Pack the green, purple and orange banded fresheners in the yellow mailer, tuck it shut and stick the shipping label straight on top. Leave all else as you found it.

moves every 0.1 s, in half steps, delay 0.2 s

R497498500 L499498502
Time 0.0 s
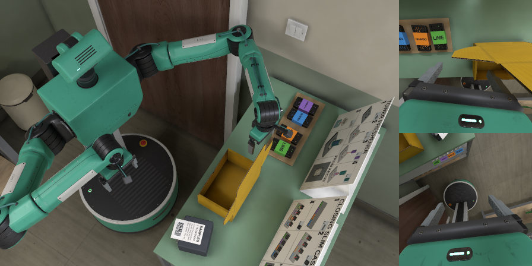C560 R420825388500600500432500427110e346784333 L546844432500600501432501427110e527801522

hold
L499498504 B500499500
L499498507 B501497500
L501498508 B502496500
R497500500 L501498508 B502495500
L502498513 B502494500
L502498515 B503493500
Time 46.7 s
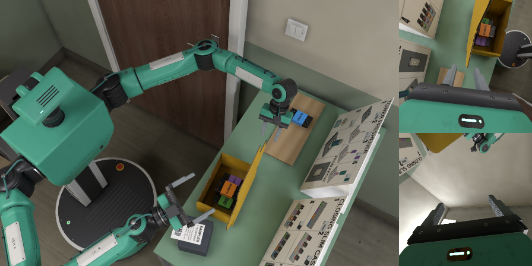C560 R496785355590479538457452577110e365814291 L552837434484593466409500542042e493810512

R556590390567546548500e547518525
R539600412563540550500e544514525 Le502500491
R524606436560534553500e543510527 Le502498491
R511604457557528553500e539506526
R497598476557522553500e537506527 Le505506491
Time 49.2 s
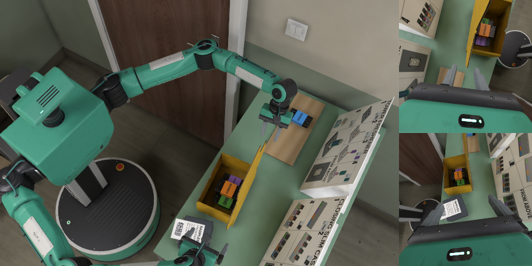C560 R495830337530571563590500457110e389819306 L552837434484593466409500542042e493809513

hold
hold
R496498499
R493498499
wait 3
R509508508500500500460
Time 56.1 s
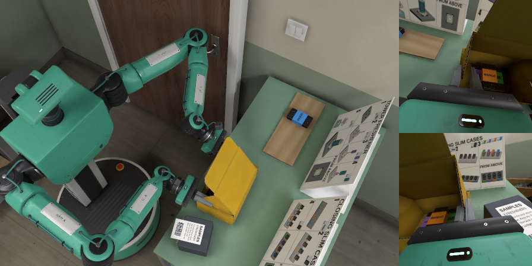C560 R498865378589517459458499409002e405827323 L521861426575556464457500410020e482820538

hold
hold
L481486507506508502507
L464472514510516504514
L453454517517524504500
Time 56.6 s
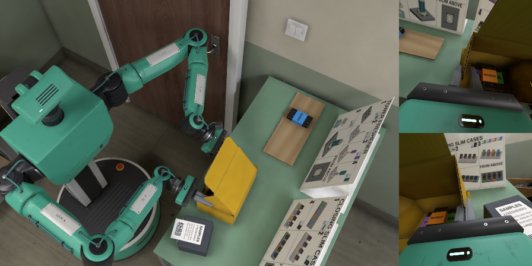C560 R498865378589517459458499409002e405827323 L521861426575556464456501410020e482821538

R497506497 L453440515520528507508
L464432508523530507500
L475428502523532507507
L481426497523532507500
L481424497522532508507
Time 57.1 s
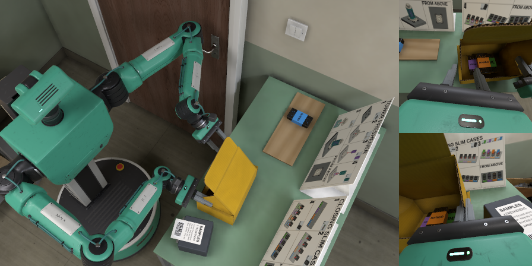C560 R498865378589517459458499409002e405827323 L511848430562567459436512424049e476818545

L480424499525532508500
L480426499525534508508
L485430490523534507500e516462469
L494432479522532508507
L502436467523532507500
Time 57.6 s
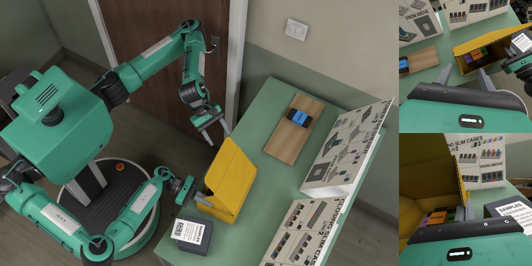C560 R498865378589517459458499409002e405827323 L506829430544580458416519450064e478812542

L510442458523532507507
L513442455523532507500
L513444455523532507504
L511452457523532507500
L516464458523532507500
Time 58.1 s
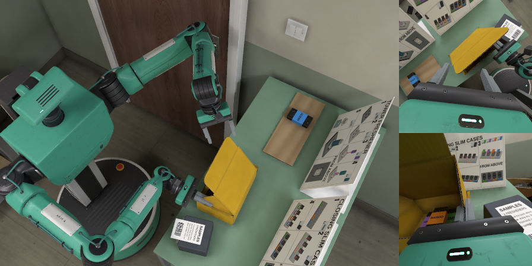C560 R498865378589517459458499409002e405827323 L508814420526590466404520481082e485800527

L523494456523532507500e519472424
L527526457523530507503e518486428
L528544458523530507500e519498426
L531548458523532507500e519504424
L527546457522532506500e516504421
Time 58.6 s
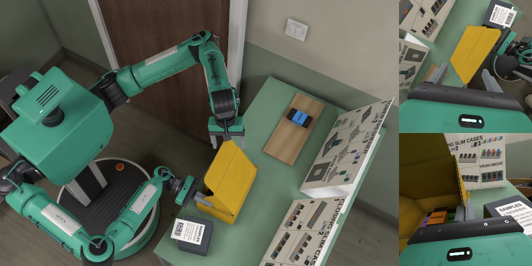C560 R498865378589517459458499409002e405827323 L514812409510598481402513513085e491791507

L517548456522532506500e513508421
L498548466519526506500e509510438
L476550479513518503500
L459556501507510501500
L454564516503504500505
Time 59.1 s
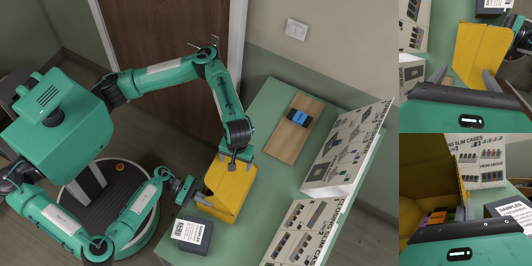C560 R498865378589517459458499409002e405827323 L518825399500600498408501540085e494793488

L464574517
L479584509498500499486e507534519
L503576497495500493500e505528515
L520564489492500485460
R497500497502500501500 L529550485488500474467
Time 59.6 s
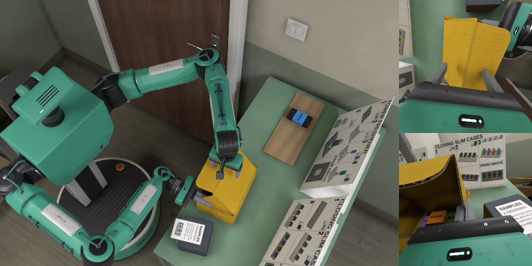C560 R498866378589518459458499409002e405827323 L510843401500600500410500543077e496800492

L527532487485498466485
L518518492485498468500
R497500500502498501512 L510510495488500477500
L504504495493500486500
R496500499
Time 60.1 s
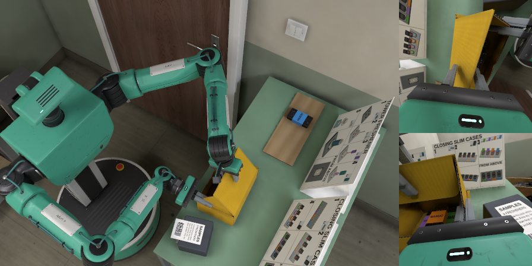C560 R498865378589518458458499409002e405827323 L516852399522597490412525541041e496804496

L498500499
R494498500 L498500499498500499500
R482494508e500498500
R461490517e500494500
R442486521496498499503e497488495
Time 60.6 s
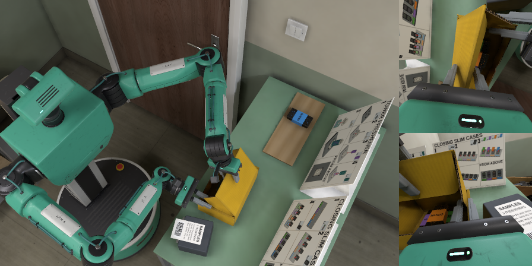C560 R497866378589519459458499409014e405827322 L517852398527596487414529541041e496804498

R429486520490496499504e492486488 L497500500498500499496
R435486507480490501500e488476484 L493504502495500493500
R448490489472486502500e480466474 L486510507493498486500
R457494479466482502500e477458472 L481520510490498475500e496510523
R462494477465482504505e474454472 L478524510485500468500
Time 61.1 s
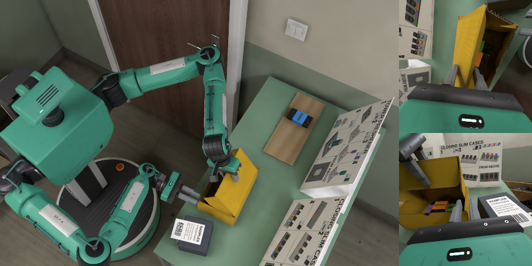C560 R483863381591516462463490407018e403824320 L517853399530594485415533541038e496804499

R462494477463482503500e474452475 L478530510483500464500
R462498477465482501500e473456476 L478532510483500464500
R463496476465480501500e470452477 L482534508483500464500
R463496476465480504504e469452481 L483534507484500467500
R463496478465480504500e467452480 L486528504485500474500
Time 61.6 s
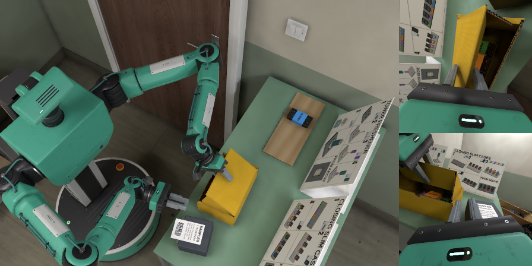C560 R473862376596507475479460411023e397812314 L512860401557578473430563534038e495808506

R462500477465482504500e461472471 L489520504490500481503
R464502474463482503500e449498455 L490508502497500497500
R468506472465480501503e438518446 L493502502507500514500
R471512469466480502500e429524441 L494496500513500527500
R472514468466480502500e427526447 L493496502518500534506
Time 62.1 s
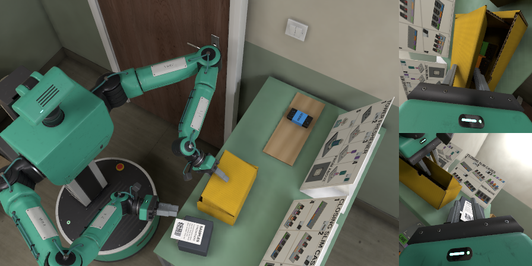C560 R464862369599504490495432426030e387803306 L510865402568566468440575528042e495814508

R474516469463480503500e423526449 L492496503518500537500
R474518469463480503500e420524452 L492494503518500537509
R474518469466480502500e418526457 L489496504518498537500
R474518469466480502504e417526462 L489494504518498537519
R474518469463480503500e417526467 L483498507518500537500
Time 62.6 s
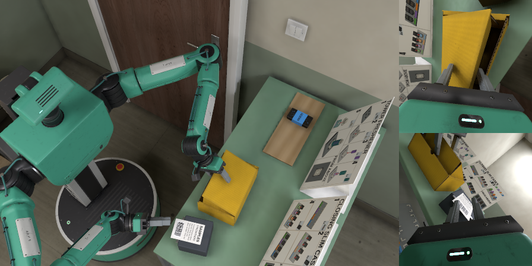C560 R458867361600506507508413452030e367809292 L509864402544587479421548538059e495809506

R475514468463480503500e416522472 L481496510517500536514
R480516472466482502500e426526478 L473506513515500532500
R487516478469482502500e439528484 L471514515512500526500
R496510489475484502500e464520493 L475532513507500517500
R504506498482490503500e487508497 L484542510505500507500
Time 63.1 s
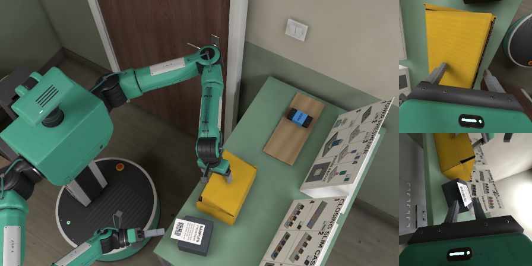C560 R452871353597512521515403484034e346815284 L504864404515599493411516542093e496807502

R506500502489496501500 L492540506
L493532505
L496520505
hold
L497512503
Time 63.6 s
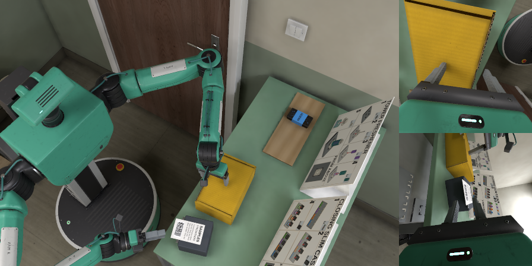C560 R453873353596516525517402496034e342818283 L501872406511599495410512543093e496810501

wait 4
R502500501
hold
R502498501
hold
hold
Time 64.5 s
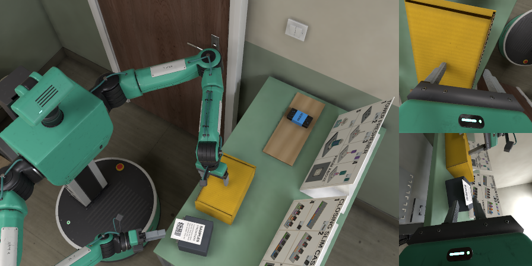C560 R453873353596515525517402496034e342818283 L501872406512599495410513543093e496810501

R512498505500500500492 L499484504
R525496508500500500488 L506460505
R538496514 L539448510502500507500
R544496517e549496511 L572454518502500507460
R536500513e543496511 L597464523503498505460
R526500507e529502509 L604472524503500505460
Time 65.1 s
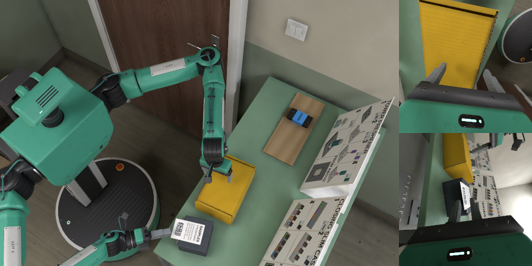C560 R459873355596516525517402496022e347817284 L506864407508600496410509543092e496809502

R513502503e517504504 L589480519503500505460e502496486
R506500502500500500497e509504502 L569484515503500503463
Re504502501 L537488509502500501500
hold
hold
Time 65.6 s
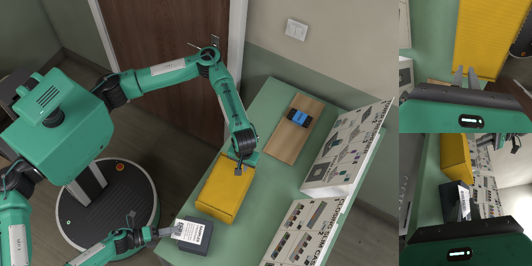C560 R465873356596516525517402496019e354817286 L529859412503600498410503543014e496807501

R497498500501500498481 L497498500
hold
hold
hold
hold
